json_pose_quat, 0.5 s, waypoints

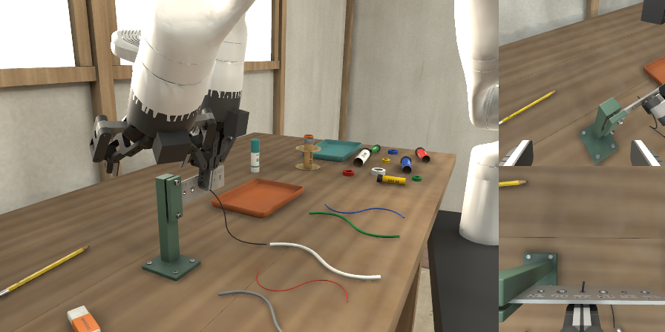R 541 46 138, 17 -2 -98, -15 -99 0, 0. L 555 181 193, 54 -45 -71, -64 -77 0, 85. Camera 244 605 329, 35 -90 -27, -93 -37 0
{"right": {"position": [0.541, 0.046, 0.138], "rotation": [0.004, 0.993, -0.077, 0.087], "gripper": 0.000}, "left": {"position": [0.555, 0.181, 0.193], "rotation": [0.130, 0.869, -0.315, 0.359], "gripper": 0.085}}

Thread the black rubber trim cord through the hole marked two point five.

{"right": {"gripper": 0.013}}
